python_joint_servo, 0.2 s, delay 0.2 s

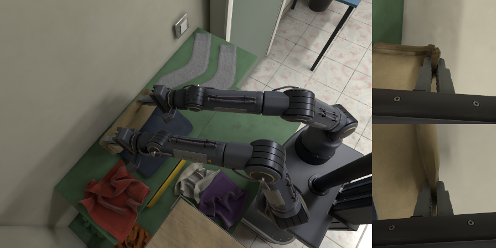R joints -56 60 -41 53 8 16 -71, 696 193 1285, 86 38 -35, 38 0 93, 7. L joints -35 35 -60 79 -18 7 111, 695 384 1284, 86 38 -35, 38 0 93, 7. Torso joints 593. Base. Camera 242 409 2070, 31 -27 -91, -80 -59 -10
right.servo_j([-0.983, 1.048, -0.720, 0.922, 0.143, 0.288, -1.242])
right.gripper.move(0.007)
left.servo_j([-0.608, 0.603, -1.044, 1.378, -0.308, 0.116, 1.931])
left.gripper.move(0.007)
torso.move(0.593)
base.move(0.000, 0.000, 0.000)

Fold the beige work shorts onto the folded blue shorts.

right.servo_j([-1.022, 1.012, -0.706, 1.008, 0.146, 0.348, -1.224])
right.gripper.move(0.005)
left.servo_j([-0.627, 0.543, -1.026, 1.455, -0.336, 0.176, 1.871])
left.gripper.move(0.004)
